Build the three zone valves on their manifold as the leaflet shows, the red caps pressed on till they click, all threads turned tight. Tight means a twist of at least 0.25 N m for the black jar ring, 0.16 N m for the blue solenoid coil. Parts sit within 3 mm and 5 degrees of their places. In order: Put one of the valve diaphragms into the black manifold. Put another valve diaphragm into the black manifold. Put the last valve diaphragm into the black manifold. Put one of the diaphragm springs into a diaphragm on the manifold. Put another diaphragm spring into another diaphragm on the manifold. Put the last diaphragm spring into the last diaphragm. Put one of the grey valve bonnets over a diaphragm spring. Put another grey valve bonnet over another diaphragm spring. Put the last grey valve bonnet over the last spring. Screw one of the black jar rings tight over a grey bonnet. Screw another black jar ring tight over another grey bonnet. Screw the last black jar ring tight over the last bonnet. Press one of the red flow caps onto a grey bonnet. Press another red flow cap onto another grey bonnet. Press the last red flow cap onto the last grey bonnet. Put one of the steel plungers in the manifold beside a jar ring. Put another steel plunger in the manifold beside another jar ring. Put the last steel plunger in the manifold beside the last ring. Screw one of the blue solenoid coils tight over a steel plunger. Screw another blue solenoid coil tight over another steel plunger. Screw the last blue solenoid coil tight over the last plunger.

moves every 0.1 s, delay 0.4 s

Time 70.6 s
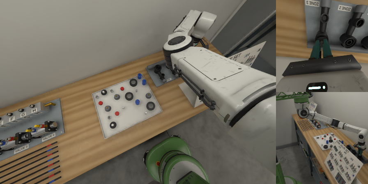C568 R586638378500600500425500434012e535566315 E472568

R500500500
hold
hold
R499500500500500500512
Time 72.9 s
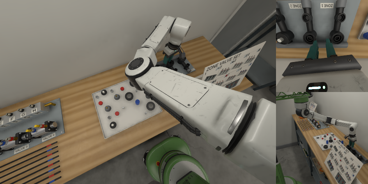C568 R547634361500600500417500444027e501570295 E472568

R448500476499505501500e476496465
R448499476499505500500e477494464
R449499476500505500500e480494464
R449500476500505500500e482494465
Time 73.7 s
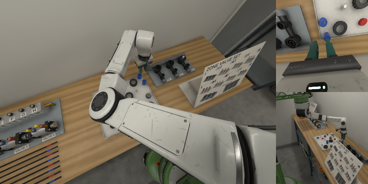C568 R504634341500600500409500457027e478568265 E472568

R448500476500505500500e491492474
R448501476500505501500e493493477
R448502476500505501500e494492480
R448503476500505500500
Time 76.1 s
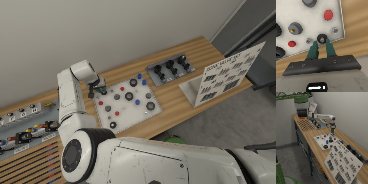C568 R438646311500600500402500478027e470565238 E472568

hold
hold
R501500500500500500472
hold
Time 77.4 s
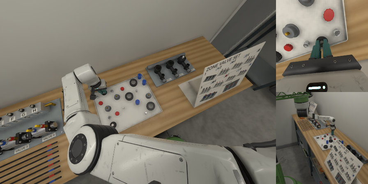C568 R437652311500600500402500479012e471567241 E472568

R500481500
hold
hold
hold
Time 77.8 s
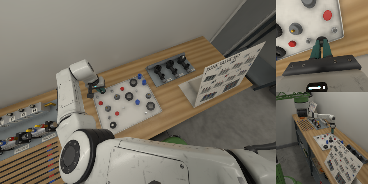C568 R437644311500600500402500479012e470564238 E472568

hold
R515492507e498496499
R531485514e497494501
R543486520e499498505
R548492522e501502510
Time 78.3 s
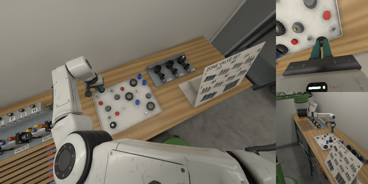C568 R437640311500600500402500479012e469562237 E472568

R552496524e502503514
R552497524
R552499524
R552500524
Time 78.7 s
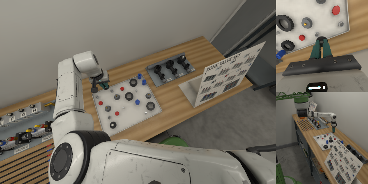C568 R448636316500600500402500479012e468561237 E472568

R552500524e507506526
R551499523e508505529
R551499523e510506530
R552500524e512506532
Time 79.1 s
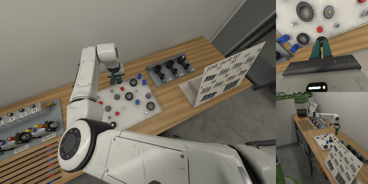C568 R469635326500600500402500479012e470563244 E472568

R552500524e514505534
R552499524e516505535
R551499524e518505535
R551500523e520504536
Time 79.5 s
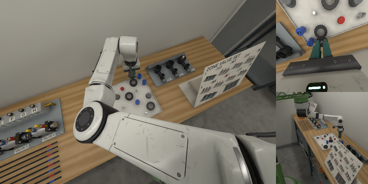C568 R491635335500600500402500479012e473565256 E472568

R551500523e523503536
R552499524e526503536
R552500524e528502536
R552500524e530501536
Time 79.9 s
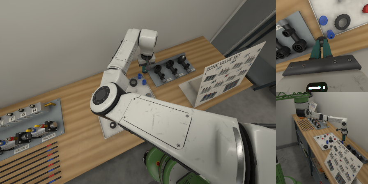C568 R513635345500600500402500479012e480567270 E472568

R551500523e532499535
R550499523e534498533
R546499521e534497530
R540499518e530497524
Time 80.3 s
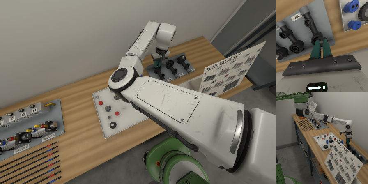C568 R534635355500600499402500479012e491568286 E472568

R524499511
hold
hold
hold
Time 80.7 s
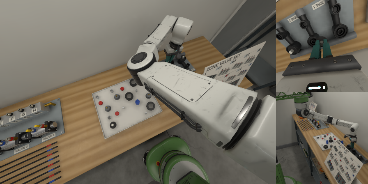C568 R555635364500600499402500479012e505568300 E472568

hold
R500506500
R500512500
R501514500
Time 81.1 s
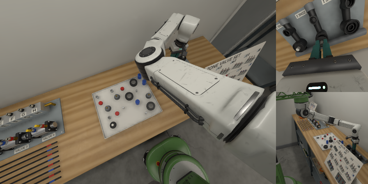C568 R561635367500600500402500479012e510567304 E472568

R500512500
R500510500
R500507500
hold
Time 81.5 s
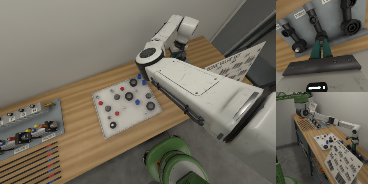C568 R561637367500600500402500479012e510568303 E472568

hold
R500501500500499500512
hold
hold
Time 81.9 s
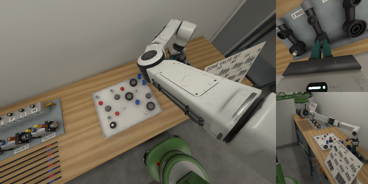C568 R561641367500600500402500479012e512570303 E472568

hold
hold
hold
R499497499500500500503
R496485495
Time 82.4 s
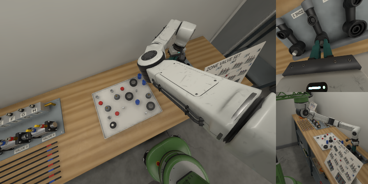C568 R561642367500600500402500478019e512570303 E472568

R490475488500498500500
R478479476500495500500e469496480
R467491464500493500500e462503467
R462499458500493500500e461508458
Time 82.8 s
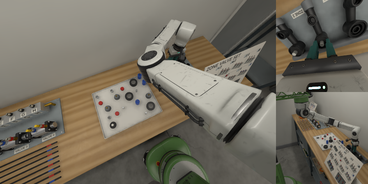C568 R561641367500600500402500478027e512570303 E472568

R462500457500493500500e464509455
R461500457499493500500e467507453
R461500457499493500500e470505451
R462501457499493500500e473503450
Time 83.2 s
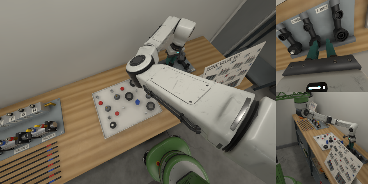C568 R553634358500600500404500472027e500569295 E472568

R462501456499493500500e476502448
R461500456499492500500e479500446
R461500457499492500500e482498445
R462500457499493500500e485496445
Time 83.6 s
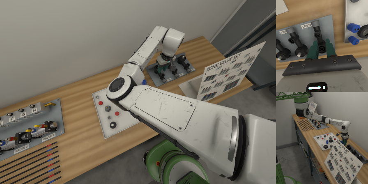C568 R536634341500600501407500463027e486572275 E472568

R462501457499493500500e488495444
R461500457499493500500e491493444
R461500458499493500500e495491444
R462499458500493500500e498489445
